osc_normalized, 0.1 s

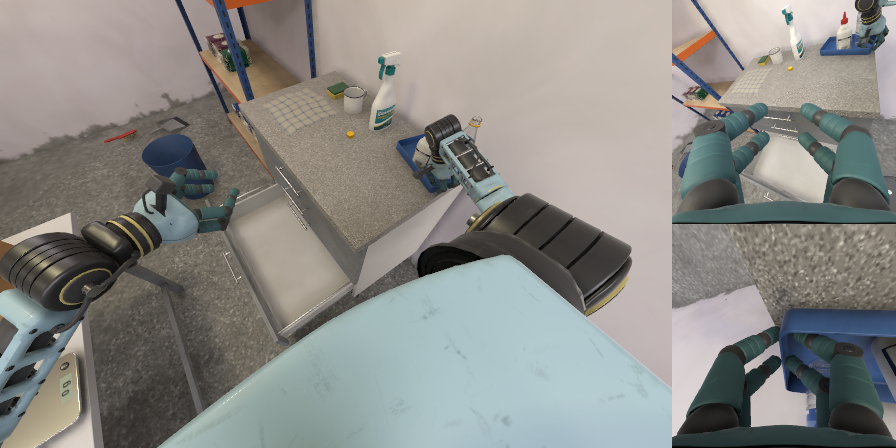R 311 -616 888, -22 -31 -93, 95 -29 -13, 9, tips 19 -9 132, 19 16 131, -19 9 131, -19 -11 131. L 453 -17 1134, 47 -79 -39, -87 -33 -36, 33, tips 19 24 130, 19 -24 130, -19 -24 130, -19 24 130. Camera 108 -39 1460, 43 -30 -85, -57 -82 0

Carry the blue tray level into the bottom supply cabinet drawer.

[0.000, 0.000, 0.000, 0.000, 0.000, 0.000, 0.77, 0.000, 0.000, 0.000, 0.000, 0.000, 0.000, 0.000, 0.012, 0.001, 0.000, 0.000, 0.000, -0.004, -0.065, -0.055, 0.076, -0.017, -0.050, 0.24, 0.000, 0.000, 0.000, 0.000, 0.000, 0.000, 0.000, 0.000, 0.000, 0.000, 0.000, 0.000]
